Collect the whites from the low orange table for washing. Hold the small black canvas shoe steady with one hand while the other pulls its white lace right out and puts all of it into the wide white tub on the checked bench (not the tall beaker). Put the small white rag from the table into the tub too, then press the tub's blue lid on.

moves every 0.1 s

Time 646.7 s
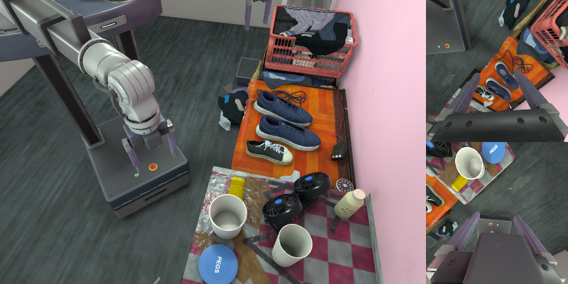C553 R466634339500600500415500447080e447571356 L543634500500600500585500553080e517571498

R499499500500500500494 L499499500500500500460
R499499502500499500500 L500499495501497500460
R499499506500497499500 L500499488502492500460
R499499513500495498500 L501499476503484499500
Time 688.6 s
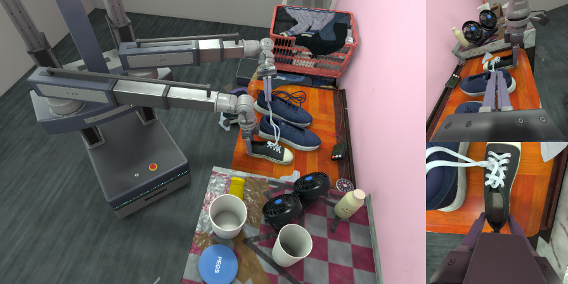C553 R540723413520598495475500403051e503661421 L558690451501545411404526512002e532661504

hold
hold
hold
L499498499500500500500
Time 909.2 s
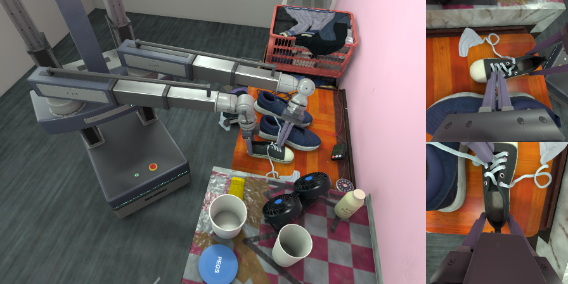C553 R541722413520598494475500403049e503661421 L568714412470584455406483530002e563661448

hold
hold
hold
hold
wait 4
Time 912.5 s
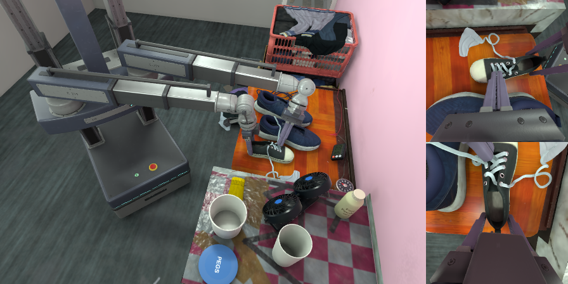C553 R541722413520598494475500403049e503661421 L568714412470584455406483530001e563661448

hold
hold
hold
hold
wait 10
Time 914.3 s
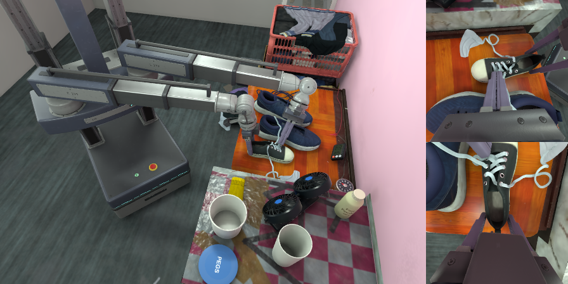C553 R541722413520598494475500403049e503661421 L570713413468582452407483533000e565661449

L504493503496504501500
L502495503497503501500
L501496501
hold
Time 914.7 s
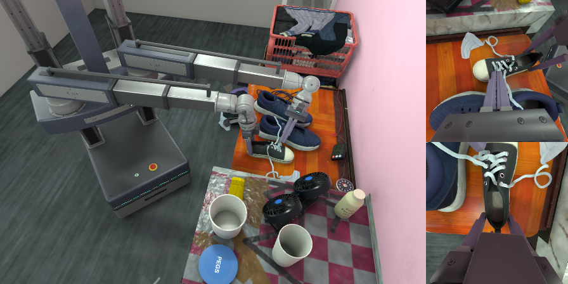C553 R541722413520598494475500403049e503661421 L571711414465580451409483537000e568661451

L500498500
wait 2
L498497498499500501522
L497495496499501502500
L497494495498501503500
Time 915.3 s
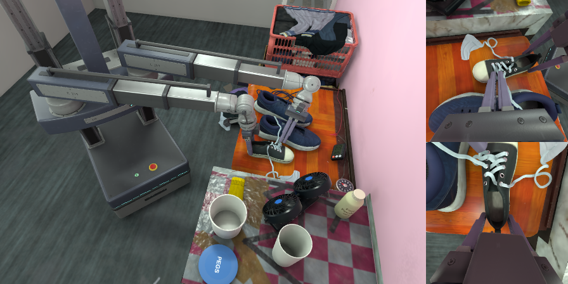C553 R541722413520598494475500403049e503661421 L570710413463579450409482538007e568661451

L498494495498500503500
L498495497499500502500
hold
hold
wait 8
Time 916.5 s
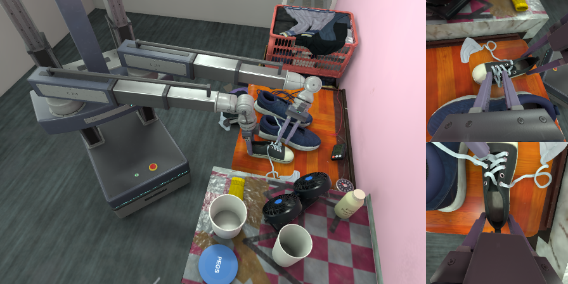C553 R541722413520598494475500403049e503661421 L570709412461577449410480538022e569661450

L498501496501500499490
L497504493503500498500
L496507491505500496500
L496508492506500495500
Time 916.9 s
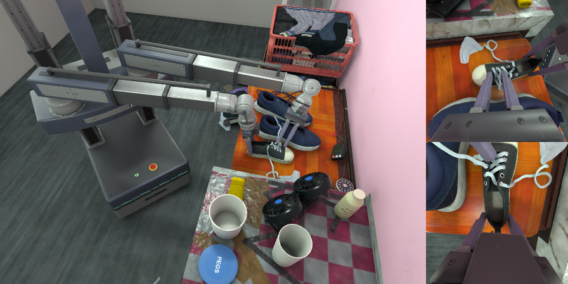C553 R541722413520598494475500403049e503661421 L569712409464580452409482537016e568661447

L496507494506500496500
L498506497505500496500
L499504498504500497500
L499502499
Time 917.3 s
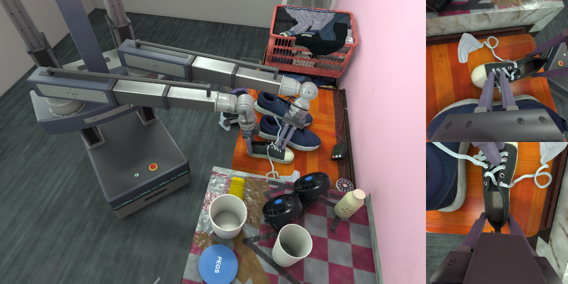C553 R541722413520598494475500403049e503661421 L568714408468585458408483536012e564661443

L499500500501500499500
hold
L499499500
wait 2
L500499500500500500488
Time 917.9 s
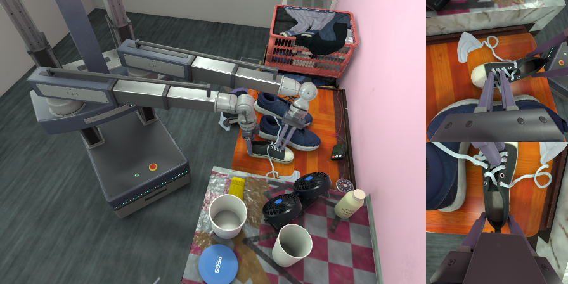C553 R541722413520598494475500403049e503661421 L568715408468585458408484536012e564661443

hold
hold
hold
hold
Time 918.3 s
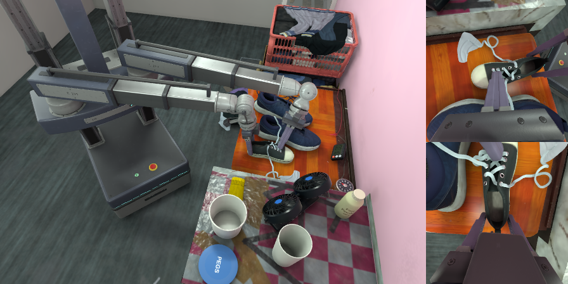C553 R541722413520598494475500403049e503661421 L568715408468585458408484536000e564661443

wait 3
L500497501499500501500
L501495502497500502500
L504492505496500503500
L505491507495500504500
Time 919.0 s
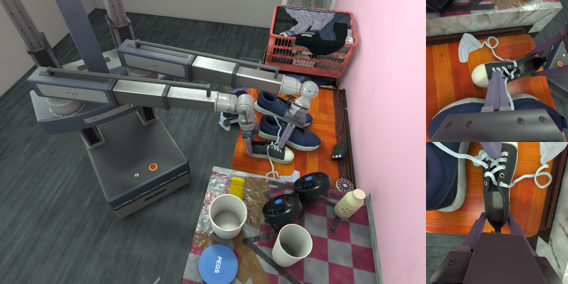C553 R541722413520598494475500403049e503661421 L569713409467583455409483537000e566661445

L506491508496500503500
L505493508497500502500
L503495505498500501500
hold
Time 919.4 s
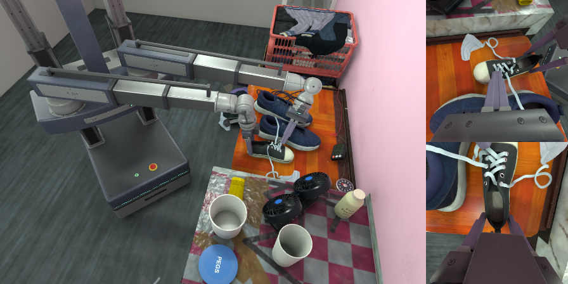C553 R541722413520598494475500403049e503661421 L571711412464579451409481538000e569661449

hold
hold
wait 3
L503498503499501499500
L506496506497502499500
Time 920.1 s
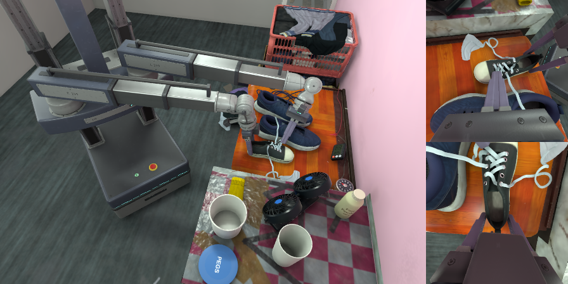C553 R541722413520598494475500403049e503661421 L571711413464579451409482538000e570661450

L511494511494503498500
L515493514492504497500
L518492517492505495500
L518492517491505495500
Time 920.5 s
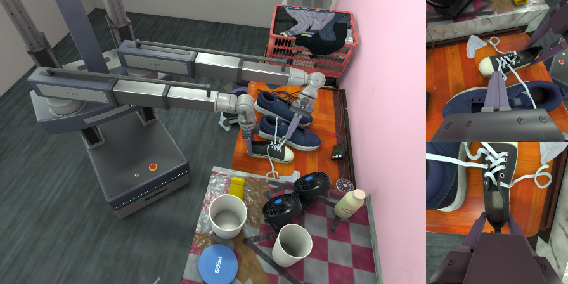C553 R541722413520598494475500403049e503661421 L577709418464576446411489544000e575661457

L518492517492504495500
L517492516492504495500
L514493513493503496500
L509494509495502497500
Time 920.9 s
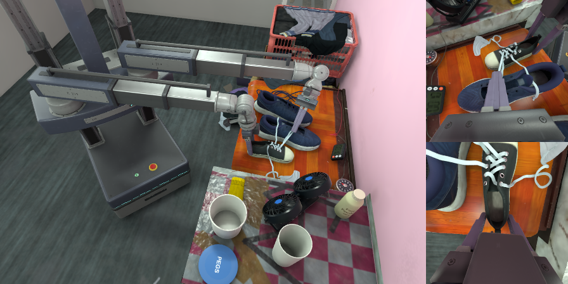C553 R541722413520598494475500403049e503661421 L584706424466572439413500550000e580661466

L504497504498501498500
L502498502
hold
hold
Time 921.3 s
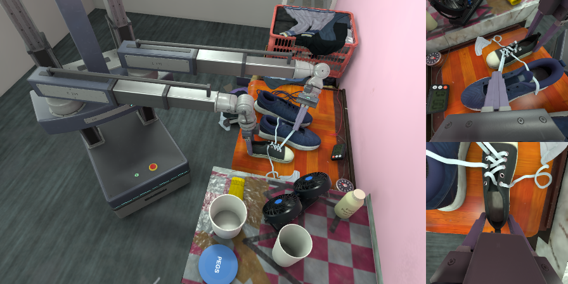C553 R541722413520598494476500403049e503661421 L585706425466571438414503550000e581661467

hold
L500499500500500500512
hold
hold
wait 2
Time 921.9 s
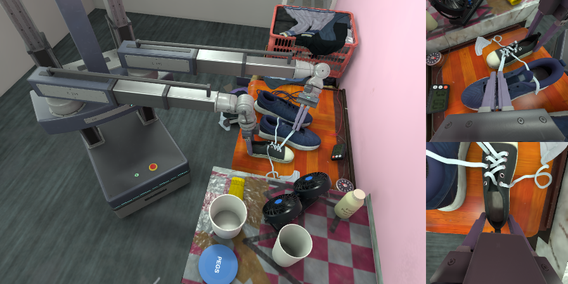C553 R541722413520598494475500403049e503661421 L585706425466571438414503550008e581661467

hold
hold
hold
hold
